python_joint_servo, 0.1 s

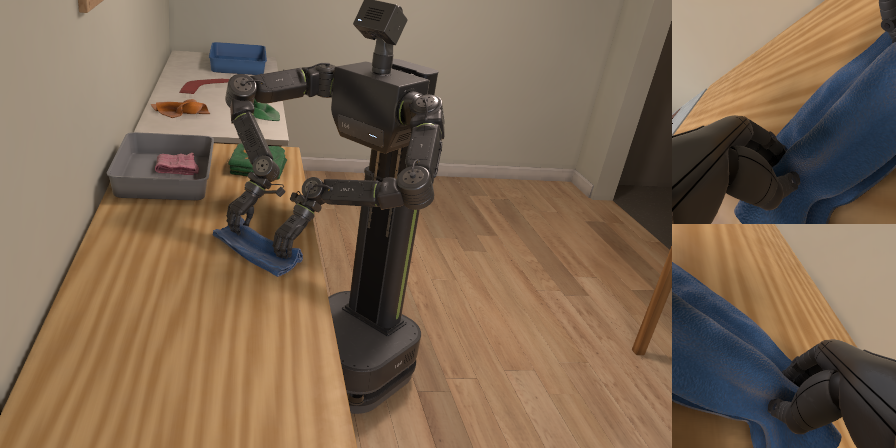R joints 87 26 -124 99 -147 56 -75, 545 -85 32, 4 1 -100, 100 0 4, 8, tips 14 33 103, 18 54 106, 3 53 105, -11 49 103, -24 48 92. L joints 62 35 -92 101 24 -68 82, 537 92 31, 4 0 -100, -100 0 -4, 7, tips 16 -35 102, 18 -56 106, 3 -54 105, -10 -51 102, -24 -51 92. Torso joints 744. Base. Camera 1693 1222 964, -69 -56 -46, -67 74 10
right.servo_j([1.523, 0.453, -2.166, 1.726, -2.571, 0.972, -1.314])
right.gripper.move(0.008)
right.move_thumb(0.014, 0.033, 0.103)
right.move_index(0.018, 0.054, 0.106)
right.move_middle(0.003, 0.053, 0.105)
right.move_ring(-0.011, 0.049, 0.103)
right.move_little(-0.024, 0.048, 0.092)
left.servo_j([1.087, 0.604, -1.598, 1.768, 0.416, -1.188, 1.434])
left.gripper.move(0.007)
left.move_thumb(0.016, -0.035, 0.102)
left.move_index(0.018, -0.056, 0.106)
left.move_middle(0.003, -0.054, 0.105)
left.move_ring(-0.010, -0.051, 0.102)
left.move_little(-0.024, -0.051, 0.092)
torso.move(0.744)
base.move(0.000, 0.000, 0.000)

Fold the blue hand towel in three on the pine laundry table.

right.servo_j([1.549, 0.467, -2.158, 1.752, -2.555, 0.982, -1.323])
right.gripper.move(0.000)
right.move_thumb(0.017, 0.058, 0.090)
right.move_index(0.017, 0.035, 0.098)
right.move_middle(0.004, 0.044, 0.102)
right.move_ring(-0.011, 0.046, 0.103)
left.servo_j([1.106, 0.608, -1.586, 1.787, 0.433, -1.212, 1.423])
left.gripper.move(0.000)
left.move_thumb(0.016, -0.056, 0.090)
left.move_index(0.017, -0.036, 0.099)
left.move_middle(0.003, -0.047, 0.102)
left.move_ring(-0.010, -0.049, 0.102)
left.move_little(-0.024, -0.050, 0.092)
